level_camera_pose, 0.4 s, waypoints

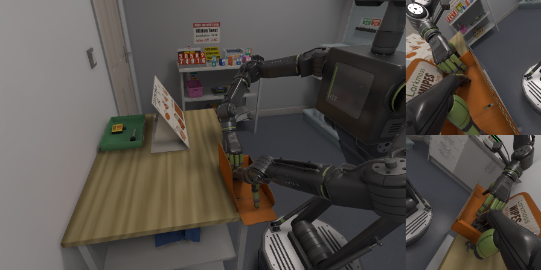R 125 595 742, 1 100 0, 18 0 -98, 32, tips 16 28 124, 21 75 126, 4 75 125, -13 74 121, -27 68 109. L 153 605 592, -1 100 1, 24 1 -97, 96, tips 16 23 117, 20 -115 118, 3 -120 116, -13 -117 115, -28 -114 95. Base. Camera 1433, -1 52 85, 100 2 0
R531649435501600500518500402032t500500500i500500500m500500500r500500500l500500500 L538651398499600501524501403096t500500500i500500500m500500500r500500500l500500500 B500500500

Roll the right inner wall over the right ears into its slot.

R531649436501600500517500401000t504538481i499475493m500487496r500494499l499503500 L539654397501600500523500403096t499496502i500501501m500501502
